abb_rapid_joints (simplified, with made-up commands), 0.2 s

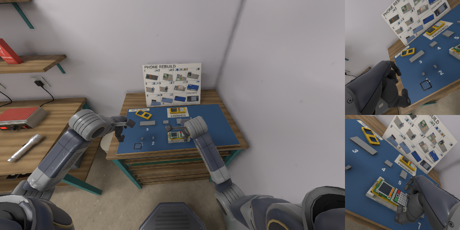R joints 1 21 -27 105 -5 -90 24, 489 -74 55, 0 0 -100, 100 4 0, 29, tips 16 16 107, 16 77 108, 6 43 74, -10 40 64, -22 39 59. L joints 62 54 -72 125 37 -98 43, 436 222 146, 0 0 -100, -100 -6 0, 25, tips 17 -19 106, 17 -75 108, 6 -44 74, -9 -40 66, -21 -39 59. Torso joints 565. Base. Camera 113 -1 607, 69 -1 -72, -2 -100 0
T_ROB_R: MoveAbsJ [1.0,21.4,-27.2,105.0,-5.1,-90.4,23.8], v10, fine, tool0;
T_ROB_R: g_MoveTo 29.3;
T_ROB_R: Set_thumb [15.8,16.0,106.9];
T_ROB_R: Set_index [16.0,77.3,107.7];
T_ROB_R: Set_middle [6.2,43.2,73.6];
T_ROB_R: Set_ring [-9.7,40.5,64.1];
T_ROB_R: Set_little [-21.7,38.7,58.6];
T_ROB_L: MoveAbsJ [62.0,53.7,-71.7,125.3,36.8,-98.0,42.6], v10, fine, tool0;
T_ROB_L: g_MoveTo 25.0;
T_ROB_L: Set_thumb [16.6,-19.3,106.1];
T_ROB_L: Set_index [16.7,-74.9,107.5];
T_ROB_L: Set_middle [6.4,-43.7,74.4];
T_ROB_L: Set_ring [-9.5,-39.7,66.3];
T_ROB_L: Set_little [-21.2,-38.8,59.4];
Set_torso [565.3];
Set_base [0.0,0.0,0.0];

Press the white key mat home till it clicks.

T_ROB_R: MoveAbsJ [0.8,22.1,-27.1,105.3,-4.9,-91.3,23.9], v30, fine, tool0;
T_ROB_R: g_MoveTo 29.6;
T_ROB_R: Set_thumb [15.3,16.1,106.9];
T_ROB_R: Set_index [15.8,77.0,107.7];
T_ROB_R: Set_middle [6.2,43.5,73.1];
T_ROB_R: Set_ring [-9.7,40.7,65.9];
T_ROB_R: Set_little [-21.6,38.8,59.1];
T_ROB_L: Set_thumb [16.5,-19.3,106.0];
T_ROB_L: Set_index [16.8,-75.3,107.8];
T_ROB_L: Set_middle [6.4,-43.6,73.7];
T_ROB_L: Set_ring [-9.5,-39.7,65.8];
T_ROB_L: Set_little [-21.0,-38.8,59.5];
Set_base [0.1,-0.1,0.0];
